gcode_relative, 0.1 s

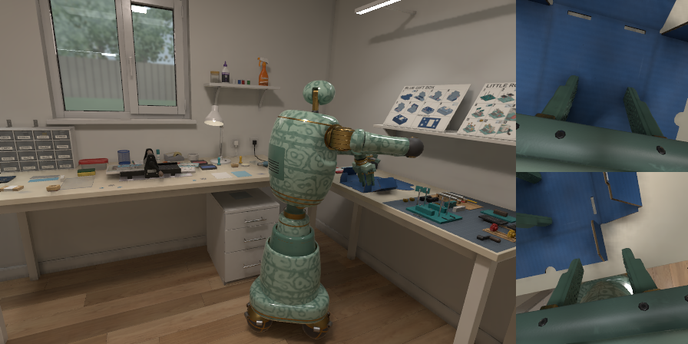R 388 -109 69, 37 -1 -93, -2 -100 0, 51. L 505 -27 18, -1 -37 -93, -100 3 0, 60. Base. Camera -795 -1231 501, 40 88 -26, 91 -40 4

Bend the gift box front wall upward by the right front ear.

T1 G91 G1 X2.5 Y-0.3 Z-6.2 A-0.4 B-0.2 C0.2 S48.3
T2 G91 G1 X-0.2 Y0.0 Z-3.2 A0.0 B0.0 C0.0 S59.9
